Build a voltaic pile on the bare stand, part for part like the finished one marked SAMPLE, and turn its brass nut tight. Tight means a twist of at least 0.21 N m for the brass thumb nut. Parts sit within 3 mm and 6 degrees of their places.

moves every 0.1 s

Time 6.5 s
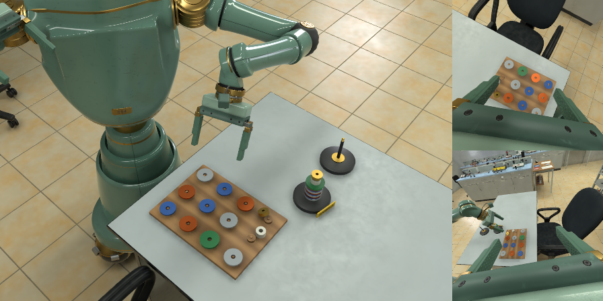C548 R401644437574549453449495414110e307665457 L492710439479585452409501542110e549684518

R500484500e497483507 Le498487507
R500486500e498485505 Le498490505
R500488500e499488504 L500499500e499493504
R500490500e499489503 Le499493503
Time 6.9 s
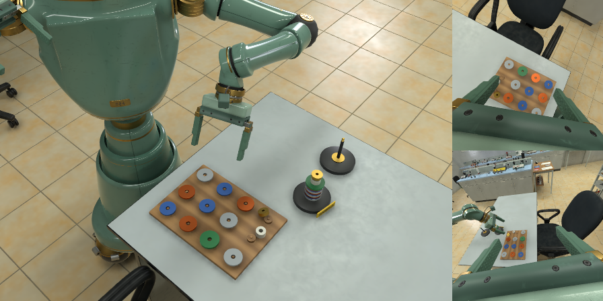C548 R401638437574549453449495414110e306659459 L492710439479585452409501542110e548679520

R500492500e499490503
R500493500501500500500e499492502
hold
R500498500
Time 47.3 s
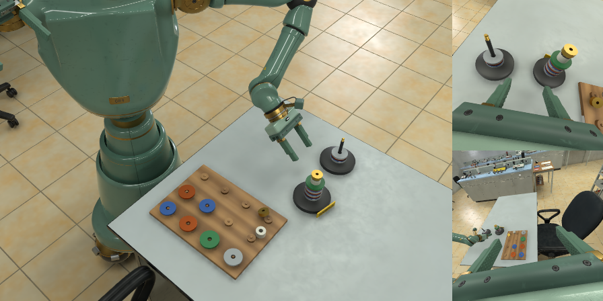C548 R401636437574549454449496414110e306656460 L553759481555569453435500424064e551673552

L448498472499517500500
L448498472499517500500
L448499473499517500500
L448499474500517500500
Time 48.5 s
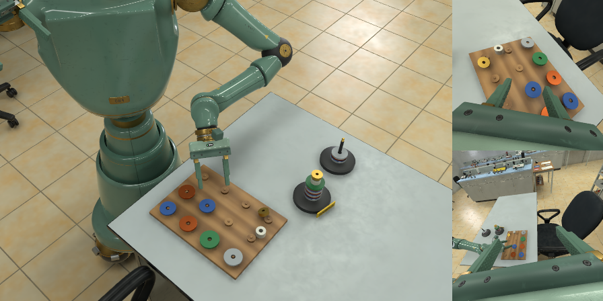C548 R401636437574549454449496414110e306655460 L488758449511569428401501485064e535709536

L485500493500505501500
L494500498500502501500
hold
hold
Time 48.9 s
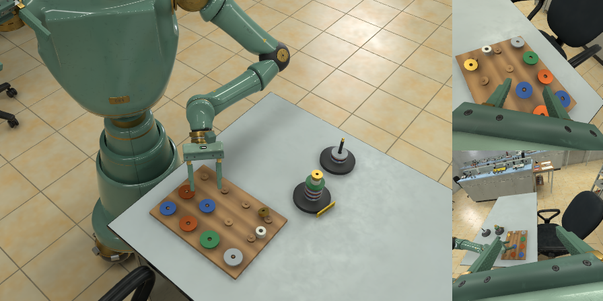C548 R401636437574549454449496414110e306655460 L484758447507569428401500490064e534710534

hold
hold
hold
L501500500
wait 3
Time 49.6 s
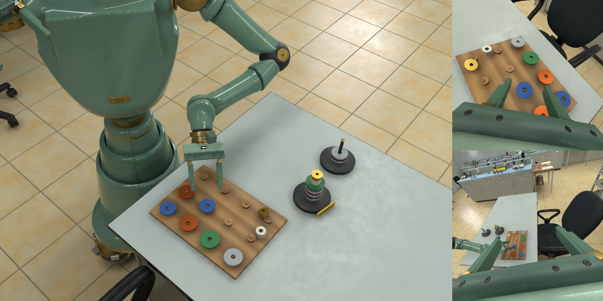C548 R401636437574549454449496414110e306655460 L485759447507569428401500490064e534710534

L500505499
L500512498
L500519495
L500524493
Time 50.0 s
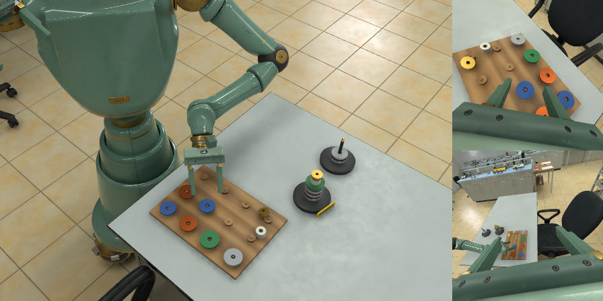C548 R401636437574549454449496414110e306655460 L485763446507569428401500490064e533711533

L501522493
L501518495
L500514497
L500510498
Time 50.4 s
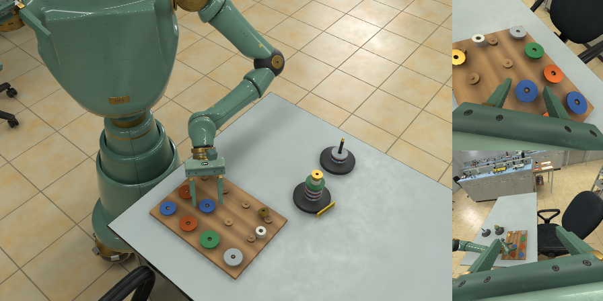C548 R401636437574549454449496414110e306655460 L485772443507568428401500490064e530714532

L500505499
hold
hold
L500499499500500500460
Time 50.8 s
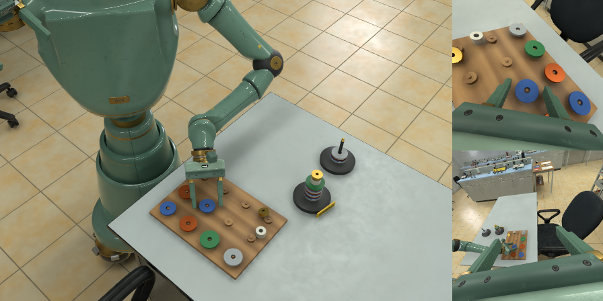C548 R401636437574549454449496414110e306655460 L485773443507569428401500490064e530714532

L500500499500500500460
L499500500500500500460
L499499501500500500490
L500499501500500500490
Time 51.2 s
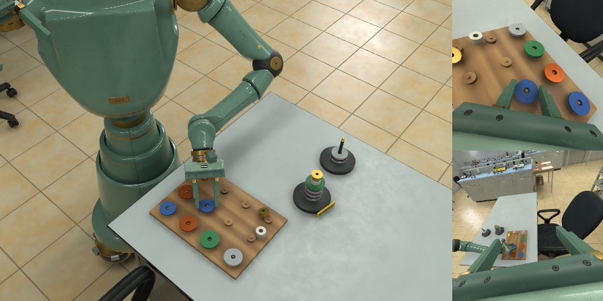C548 R401636437574549454449496414110e306655460 L485773443507569428401500490044e529715532

L501498500500500500490
L500492500
L502484501
L511477505500497500500
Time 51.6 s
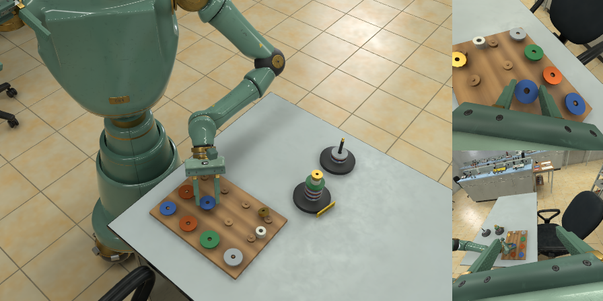C548 R401636437574549454449496414110e306655460 L486769443508569428401500489044e531713532

L522473510500494500500
L534477516500490500500
L544483520500487500500
L549486522500486500500
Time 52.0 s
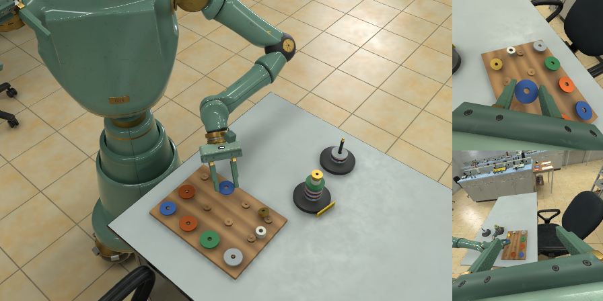C548 R401636437574549454449496414110e306656460 L501759450518569430403499474044e538705538

L550487522500485499500
L550487523500485499500
L550486523500485500500
L549486523500486500500
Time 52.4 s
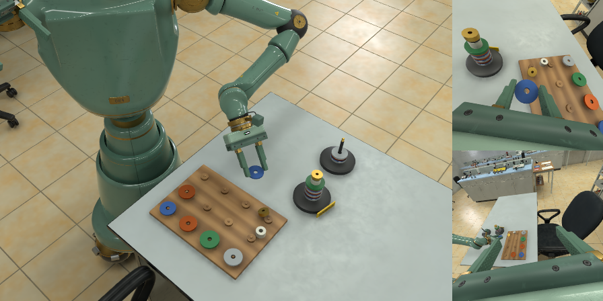C548 R401636437574549454449496414110e305656460 L523753459533568435411499454044e546691546

L549487523501486500500
L549488523501485500500
L550489523500485500500
L550491524500485499500
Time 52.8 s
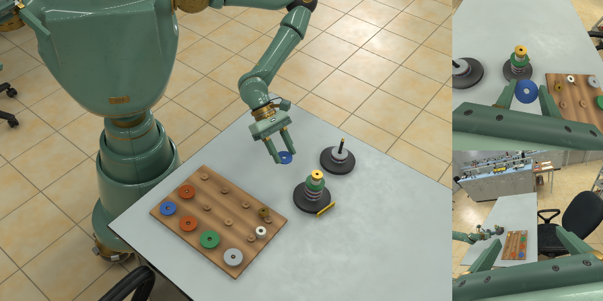C548 R401636437574549454449496414110e305656460 L544749469546568443423499437044e551673550

L550492524500485499500
L550495524501485500500
L550497524501485500500
L550499525500485500500
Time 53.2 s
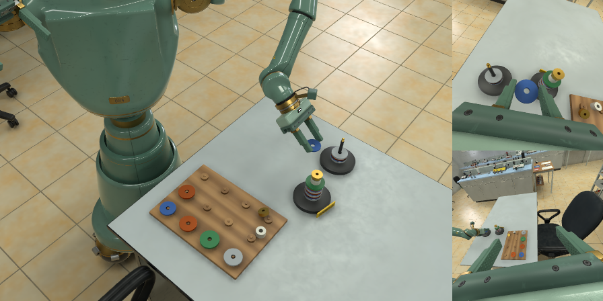C548 R401636437574549454449496414110e305655460 L565747479557569455438500421044e553659551

L549500525500485500500
L546501523501486500500
L539502520501488500500
L529501515500491500500
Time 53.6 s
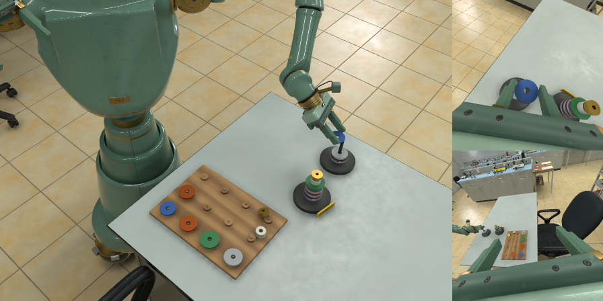C548 R401636437574549454449496414110e306655460 L584747488565569467454500411044e552653551

L519500510500494500500
L509500505
hold
hold
hold
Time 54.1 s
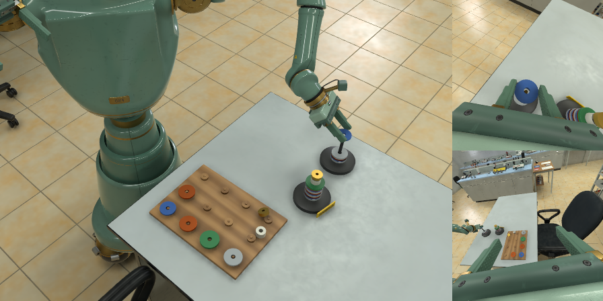C548 R401636437574549454449496414110e306655460 L587747490566569469458500409044e552652551

hold
hold
L499499500
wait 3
L501504499
L502509499
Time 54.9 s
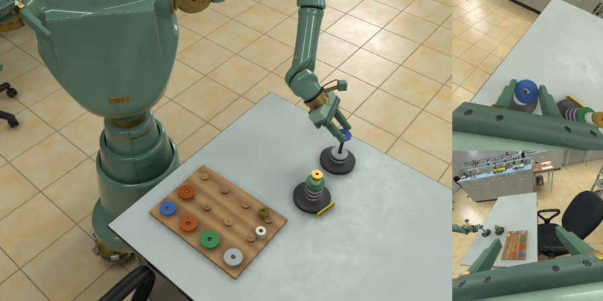C548 R401636437574549454449496414110e306655460 L587748489566569469458500409044e552653551

L502511499
L501512500
L500518501
L500524501
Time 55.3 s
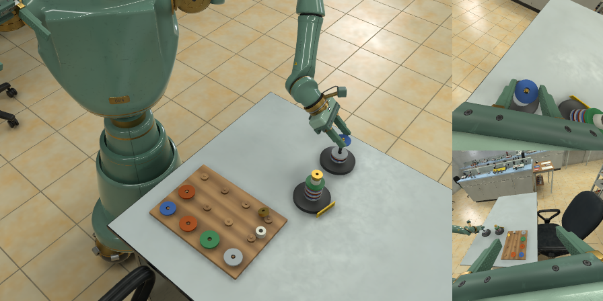C548 R401636437574549454449496414110e306655460 L588754489566569469458500409044e552660551

L499527500
L499525500
L500518500
L500512500
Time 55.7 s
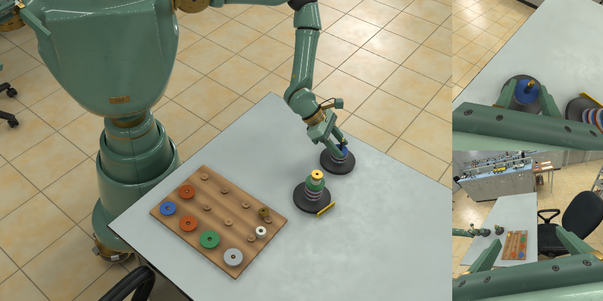C548 R401636437574549454449496414110e306655460 L588764489566569469458500409044e552670552

L500506500
hold
hold
L500501501500500500519
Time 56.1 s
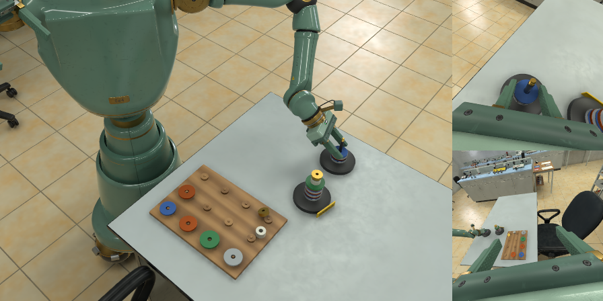C548 R401636437574549454449496414110e306655460 L588766489566569469458500409044e551672552

hold
L500501500
hold
L499498500
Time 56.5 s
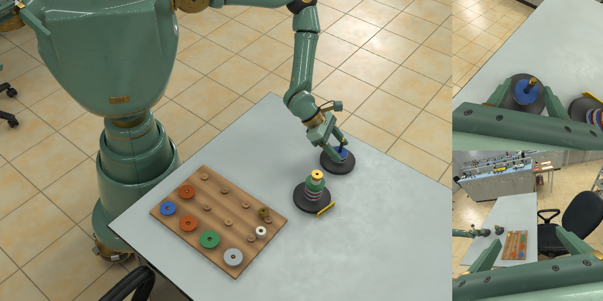C548 R401636437574549454449496414110e306655460 L588766489566568469458500409063e551672552

L494495502
L487491504
L475485504500502500500
L463482502500505500503
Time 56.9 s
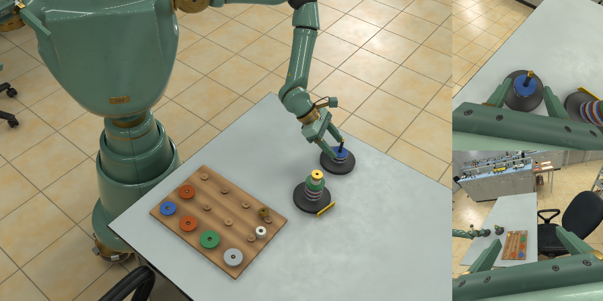C548 R401636437574549454449496414110e306655460 L582762490566568468456500410063e552668552

L455486494500509500500
L451492486500513500500
L449497481500515500500
L448499478500517500500
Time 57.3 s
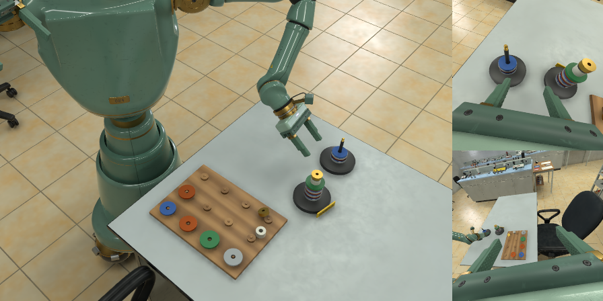C548 R401636437574549454449496414110e306655460 L562758486559569458442501419066e552667552

L448499478499517500500
L447499479499517500500
L446500480500518500500
L446500481500518500500
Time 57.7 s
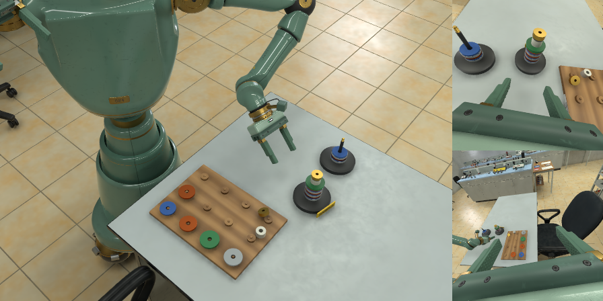C548 R401636437574549454449496414110e306655460 L539758477547569444423501436066e550677552

L446499482500517501500
L445499482500517501500
L445500483500518500500e491527491
L445500484499518500500
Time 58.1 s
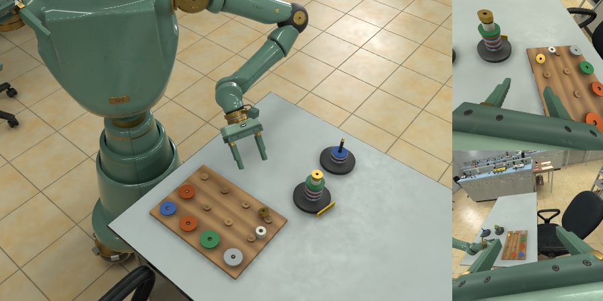C548 R401636437574549454449496414110e306655460 L515759469531569435409501458066e546690550

L445499485499518501500
L444499487500518501500
L444499487500518500500
L445500488500517500500
